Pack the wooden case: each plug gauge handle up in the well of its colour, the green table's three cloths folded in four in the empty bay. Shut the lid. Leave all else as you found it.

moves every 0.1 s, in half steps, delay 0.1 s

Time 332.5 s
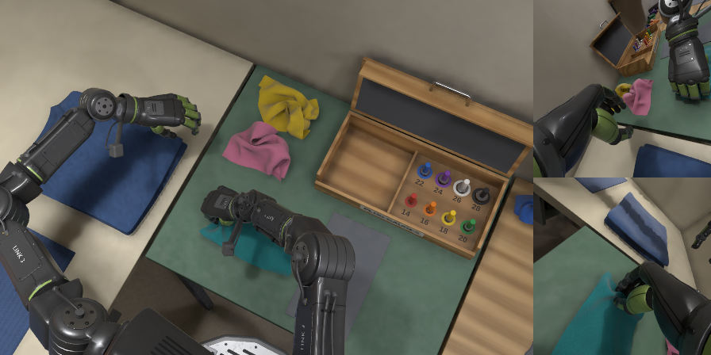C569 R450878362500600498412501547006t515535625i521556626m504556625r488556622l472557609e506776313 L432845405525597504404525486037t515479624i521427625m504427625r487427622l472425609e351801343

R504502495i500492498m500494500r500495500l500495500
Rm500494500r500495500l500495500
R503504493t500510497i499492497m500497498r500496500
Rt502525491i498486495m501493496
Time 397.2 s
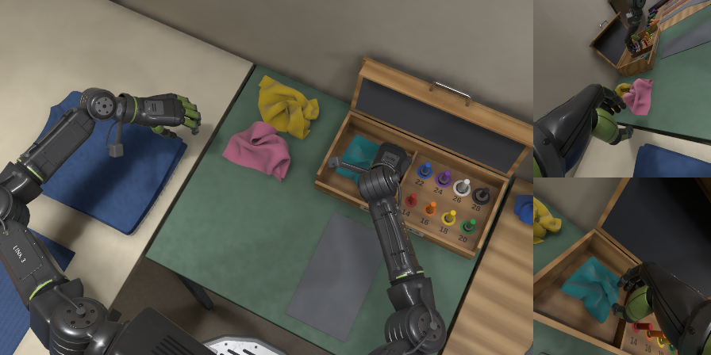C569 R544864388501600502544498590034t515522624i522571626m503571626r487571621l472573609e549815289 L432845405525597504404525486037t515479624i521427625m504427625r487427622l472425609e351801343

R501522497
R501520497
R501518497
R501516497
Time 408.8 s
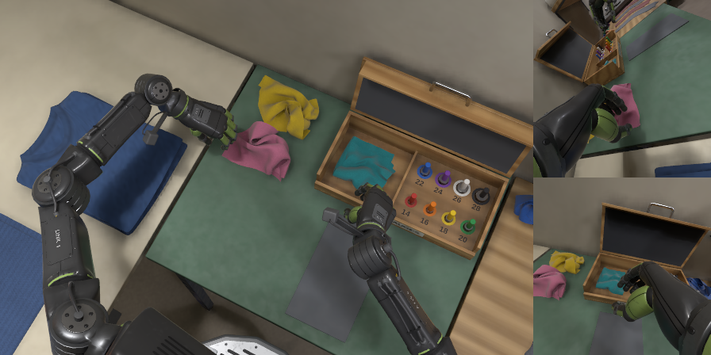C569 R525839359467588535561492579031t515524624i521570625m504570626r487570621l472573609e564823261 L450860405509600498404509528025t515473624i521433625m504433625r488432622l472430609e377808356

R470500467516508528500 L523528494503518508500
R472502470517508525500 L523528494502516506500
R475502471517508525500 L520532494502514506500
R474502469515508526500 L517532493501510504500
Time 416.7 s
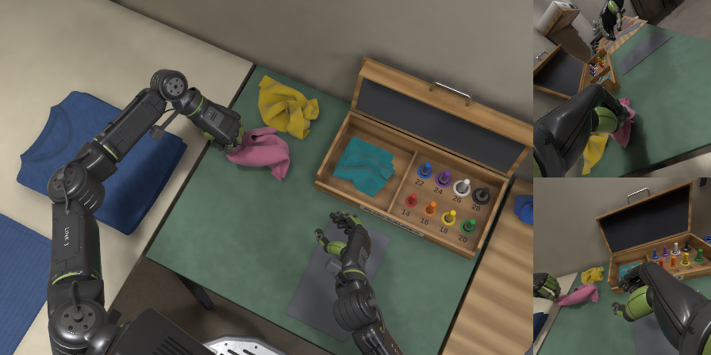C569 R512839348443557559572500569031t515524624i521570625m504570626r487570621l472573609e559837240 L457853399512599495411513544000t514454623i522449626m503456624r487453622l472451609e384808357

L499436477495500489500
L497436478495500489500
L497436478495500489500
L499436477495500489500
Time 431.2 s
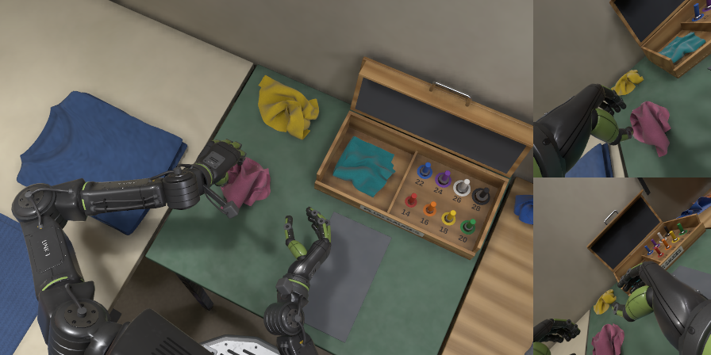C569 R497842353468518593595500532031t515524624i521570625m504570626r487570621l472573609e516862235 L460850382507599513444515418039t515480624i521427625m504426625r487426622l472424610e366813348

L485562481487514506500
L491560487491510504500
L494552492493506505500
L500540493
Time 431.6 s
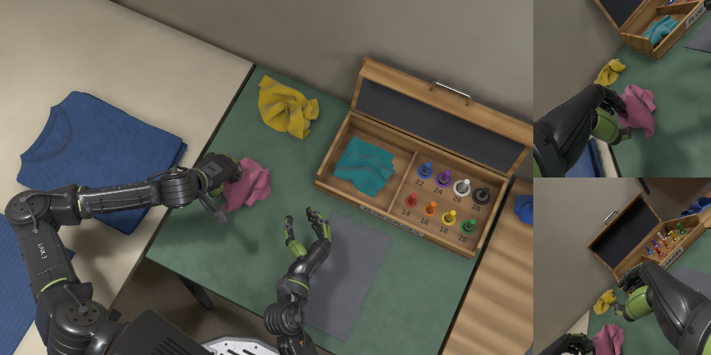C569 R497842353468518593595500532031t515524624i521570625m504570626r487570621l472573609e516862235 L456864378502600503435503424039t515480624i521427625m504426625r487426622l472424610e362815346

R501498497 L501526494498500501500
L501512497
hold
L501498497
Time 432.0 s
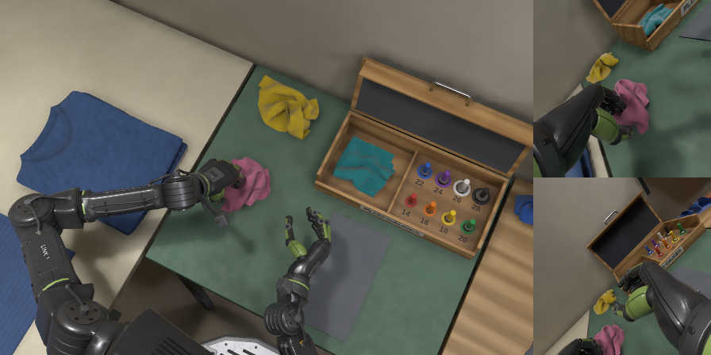C569 R497842353468518593595500532031t515524624i521570625m504570626r487570621l472573609e516862235 L456870377501600500434501425039t515480624i521427625m504426625r487426622l472424610e363817345

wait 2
L502494496500502500500
L504490495501504502500
L505484494501506502500
L509482492500508500500e503488508
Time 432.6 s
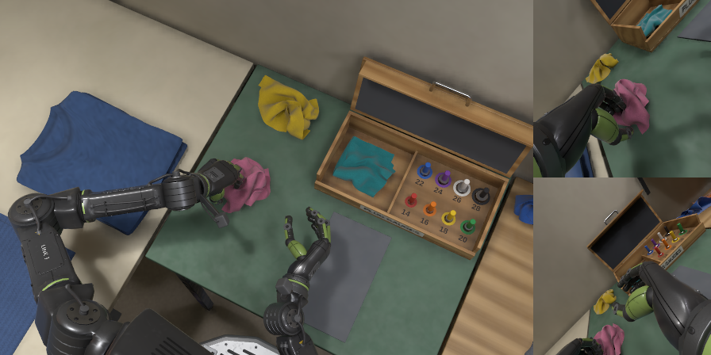C569 R497842353468518593595500532031t515524624i521570625m504570626r487570621l472573609e516862235 L456870377500600501433501426039t515480624i521427625m504426625r487426622l472424610e363817345

L513486491500506500500
L515492490500506500500
L515502490500506500500
L510510493500504500500
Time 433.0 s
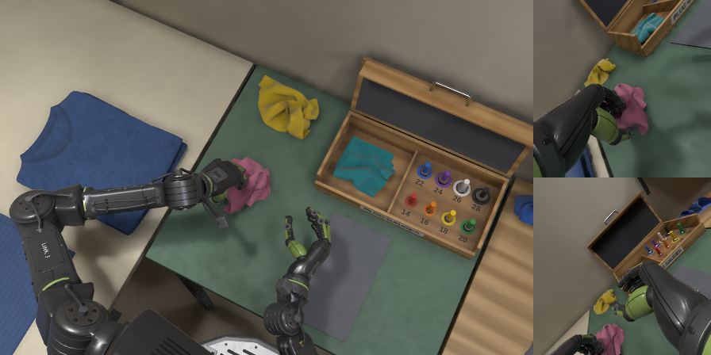C569 R497842353468518593595500532031t515524624i521570625m504570626r487570621l472573609e516862235 L458867375500600501429501430039t515480624i521427625m504426625r487426622l472424610e364816346

L504516495
L501518497
L501518497
L501516497
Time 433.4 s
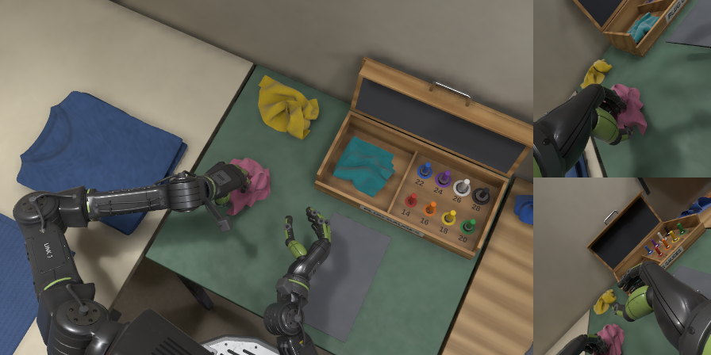C569 R497842353468518593595500532031t515524624i521570625m504570626r487570621l472573609e516862235 L460871375500600500428500431039t515480624i521427625m504426625r487426622l472424610e365818346

L501514497
L501510497
hold
hold
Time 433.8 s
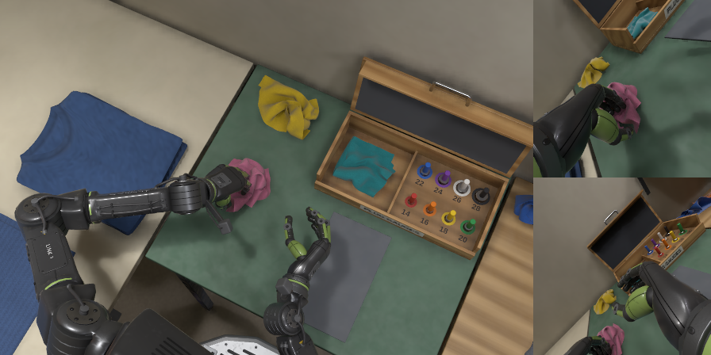C569 R497842353468518593595500532031t515524624i521570625m504570626r487570621l472573609e516862235 L460874375500600500428501431039t515480624i521427625m504426625r487426622l472424610e365819345

hold
L502498499
L502500499
L501502497
L501504497
L501506497
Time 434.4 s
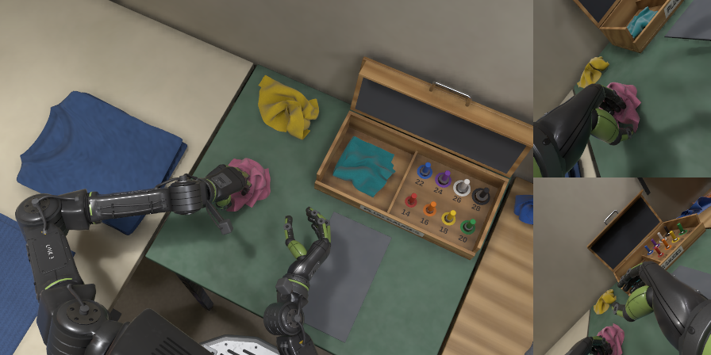C569 R497842353468518593595500532031t515524624i521570625m504570626r487570621l472573609e516862235 L460875375500600500428501431039t515480624i521427625m504426625r487426622l472424610e366819345

L501506497
L502506499
L502508499
L501508497i500499500
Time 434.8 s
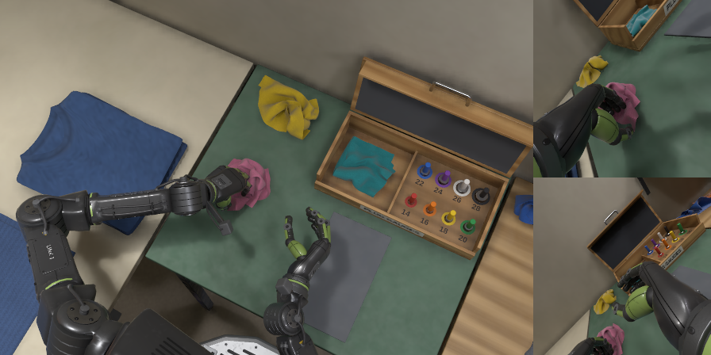C569 R497842353468518593595500532031t515524624i521570625m504570626r487570621l472573609e516862235 L460876375500600501428501431038t515480624i521427625m504426625r487426622l472424610e366820345

L501496497
hold
hold
Li501499500
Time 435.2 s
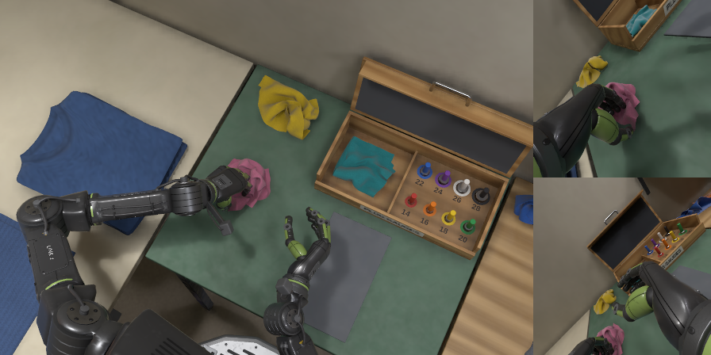C569 R497842353468518593595500532031t515524624i521570625m504570626r487570621l472573609e516862235 L460876375500600501428501431039t515480624i521427625m504426625r487426622l472424610e366820345

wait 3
L501500497
L501502497m500501500
Li499500500
L501502497
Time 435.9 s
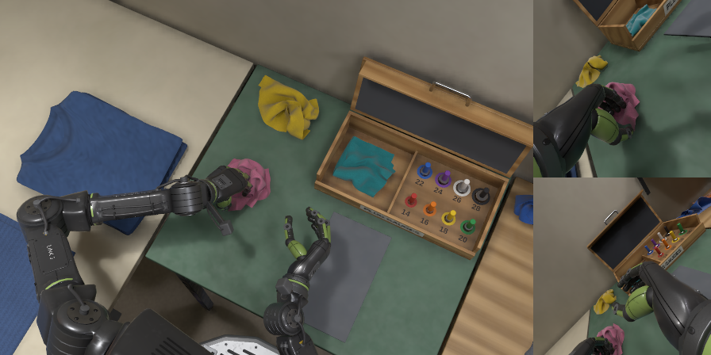C569 R497842353468518593595500532031t515524624i521570625m504570626r487570621l472573609e516862235 L460877375501600501428501431039t515480624i522426625m504427625r487426622l472424610e366820345

hold
hold
Li500499501m500500501
hold
hold
Lm500499500
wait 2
Li501499500
hold
Lt500495500i500506500m500504501r500506500l500503500
L499502496500502500500m500504500
L501502494502502499500t500495500i500507500m500505500r500506500l500504500
L502504492502500499500t500495500i500507500m500506500r500506500l501505500
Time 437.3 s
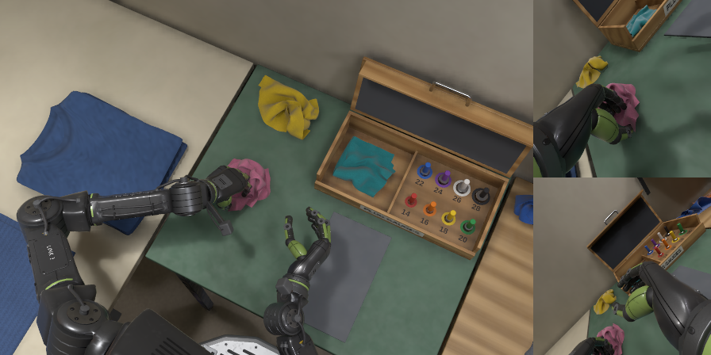C569 R497842353468518593595500532031t515524624i521570625m504570626r487570621l472573609e516862235 L460877375501600501427502431032t515477624i521430626m504429626r487430622l472426610e366820345

L502502492503500498500t500496500i500508499r500506500
L500502493502500499500t500496500i500508499m500505500r500506500l500505500
Lt500496500i500507499m500505500r500506499l500505500
Lt500496500i500506500m500505500r500506499l500506500
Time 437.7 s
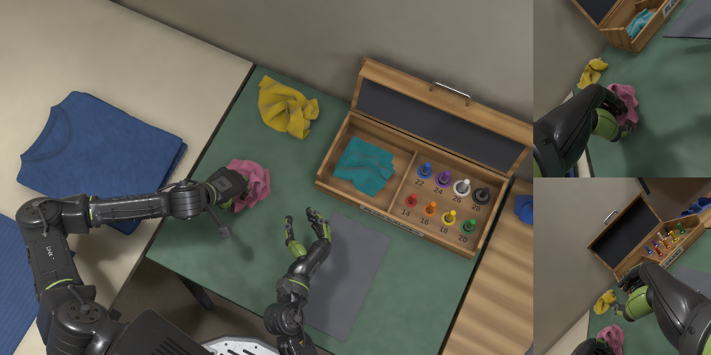C569 R497842353468518593595500532031t515524624i521570625m504570626r487570621l472573609e516862235 L460877374503600503427504431022t515472624i521437626m504434625r487437622l473431610e365821344

Lt500496500i500505500m500505500r500506500l500506500
Lt500495500i500506500m500505500r500505500l500506500
Lt500495500i500507500m500505500r500505500l500506500
Lt500495500i500507499m500505500r500505500l500506499
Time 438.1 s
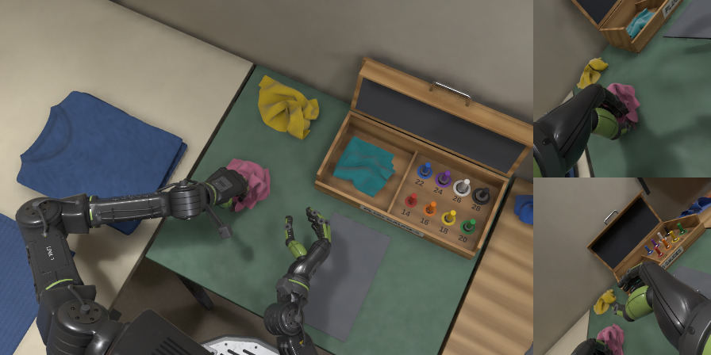C569 R497842353468518593595500532031t515524624i521570625m504570626r487570621l472573609e516862235 L460877374503600503427504431010t515467625i521443626m504441625r487444622l472439610e365821344

Lt500495500i500508498m500505500r500505500l500506499
Lt499495500i500507498m500505500r500505500l500506500
Lt500493500m500505500r500504500l500505500
L501502497t500492499m500505500l500505500
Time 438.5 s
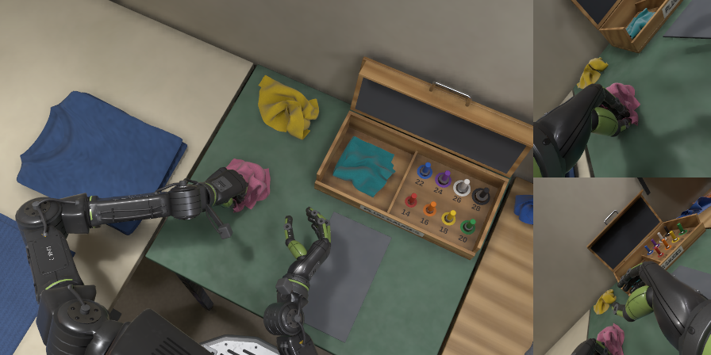C569 R497842353468518593595500532031t515524624i521570625m504570626r487570621l472573609e516862235 L460877374503600503428504431001t515463625i522449626m504447625r487450622l472446609e365821344

Li499502499m500505500
Lt501484494i498509496m500503498
Lt503470487i497517493m501507496
L499502496t505458478i497523489m501510494
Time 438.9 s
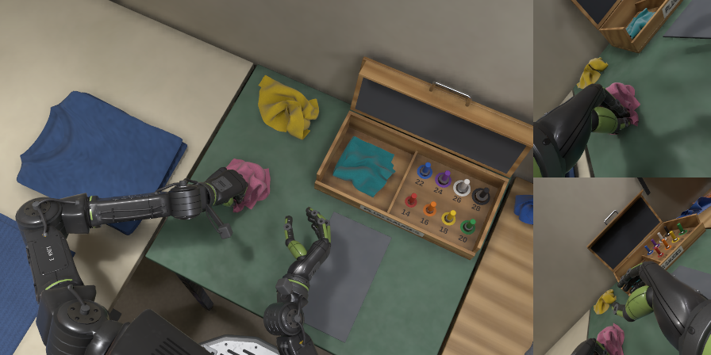C569 R497842353468518593595500532031t515524624i521570625m504570626r487570621l472573609e516862235 L460877374503600503427504431000t514463626i521450625m504450625r487453622l472451609e365821344

hold
hold
hold
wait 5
L501490497
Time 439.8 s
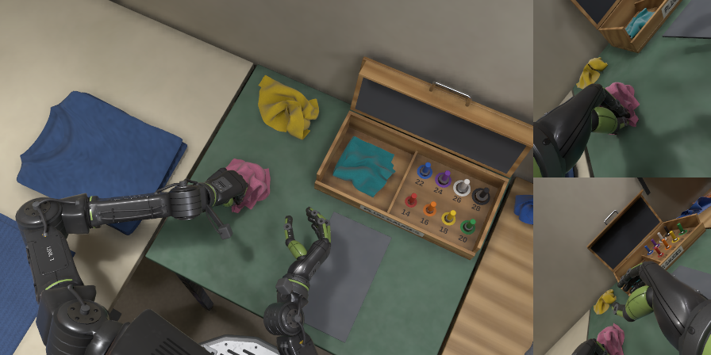C569 R497842353468518593595500532031t515524624i521570625m504570626r487570621l472573609e516862235 L460877374503600503427504431000t513460625i522451625m504451625r487453622l472451609e365821344

L502482499
L502472499502498499500
L501462497
L503458498503498498500
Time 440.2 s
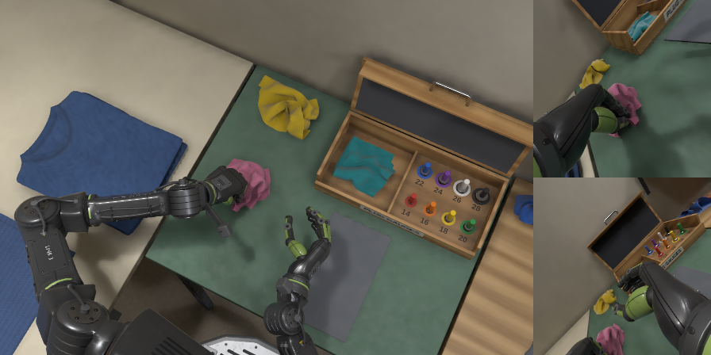C569 R497842353468518593595500532031t515524624i521570625m504570626r487570621l472573609e516862235 L460873374503600503428504431000t513460625i522451625m503450625r487453622l472451609e365820344

L503458498505496497500
L502458499505494494500
L503458501505492494500
L504458499508492494500
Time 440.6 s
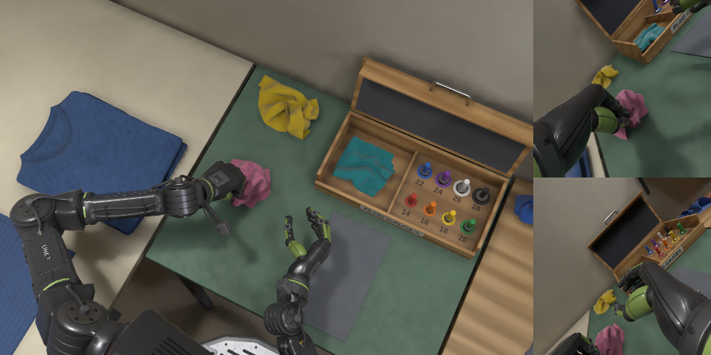C569 R497842353468518593595500532031t515524624i521570625m504570626r487570621l472573609e516862235 L461864374506600506431509428000t513460625i522451625m503450625r487453622l472451609e364818345

L504458499510492493500
L502460499510490493500
L502462499507490493500
L503468498505494494500
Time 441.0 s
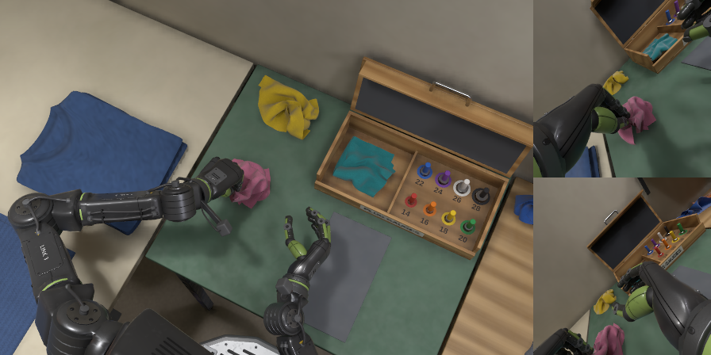C569 R497842353468518593595500532031t515524624i521570625m504570626r487570621l472573609e516862235 L461856375511599513437517425000t513460625i522451625m503450625r487453622l472451609e363817345

L503476498505496497500
L502486499
hold
hold
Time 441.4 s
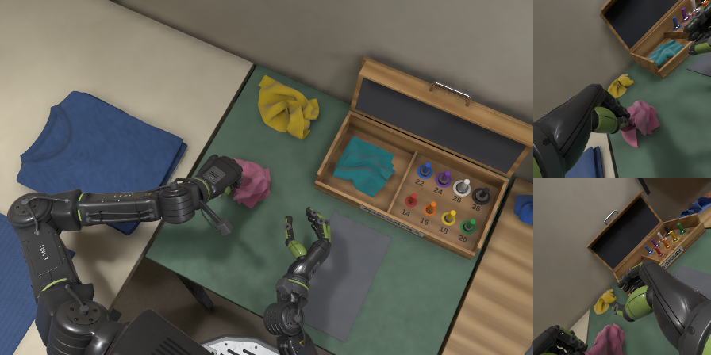C569 R497842353468518593595500532031t515524624i521570625m504570626r487570621l472573609e516862235 L462852375513598516439521424000t513460625i522451625m503450625r487453622l472451609e363817345

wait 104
L502490499502498499500
L504482499503498498500
L506474501503498498500
L505468504503498498500
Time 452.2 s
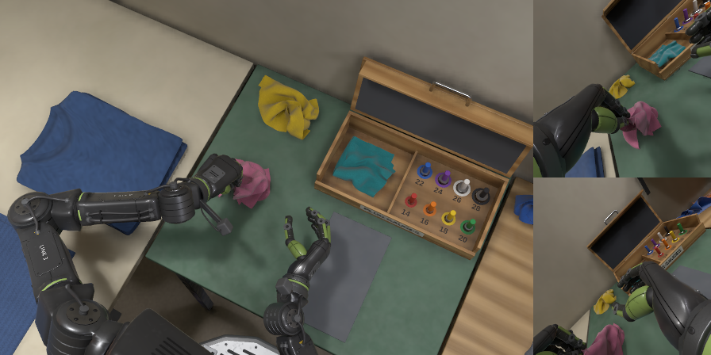C569 R497842353468518593595500532031t515524624i521570625m504570626r487570621l472573609e516862235 L462850376514598517440522423000t513460625i522451625m503450625r487453622l472451609e363817345

L506462505505496497500e507486510
L509456506507496495500
L509454506507496495500
L509454506505496497500
